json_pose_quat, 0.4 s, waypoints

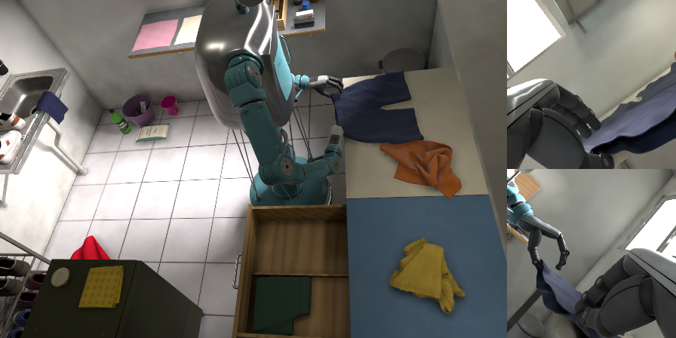R 316 -114 852, 20 69 -70, 20 67 72, 0, tips 12 40 124, 22 47 124, 3 49 125. L 312 121 840, 71 -16 -69, -69 1 -72, 32, tips 15 -23 124, 21 -70 125, 4 -71 125. Base. Camera 355 -1155 2121, -24 56 -79, 97 9 -24
{"right": {"position": [0.316, -0.114, 0.852], "rotation": [0.053, 0.130, 0.912, 0.386], "gripper": 0.000, "thumb": [0.012, 0.040, 0.124], "index": [0.022, 0.047, 0.124], "middle": [0.003, 0.049, 0.125]}, "left": {"position": [0.312, 0.121, 0.840], "rotation": [0.225, -0.624, 0.673, -0.327], "gripper": 0.032, "thumb": [0.015, -0.023, 0.124], "index": [0.021, -0.070, 0.125], "middle": [0.004, -0.071, 0.125]}, "base": [0.000, 0.000, 0.000]}

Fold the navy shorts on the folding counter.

{"right": {"position": [0.317, -0.115, 0.852], "thumb": [0.021, 0.079, 0.100], "index": [0.017, 0.020, 0.108], "middle": [0.006, 0.035, 0.116]}, "left": {"position": [0.305, 0.122, 0.840], "rotation": [0.221, -0.626, 0.673, -0.327], "gripper": 0.037, "thumb": [0.015, -0.022, 0.124], "index": [0.021, -0.073, 0.125], "middle": [0.004, -0.072, 0.125]}}
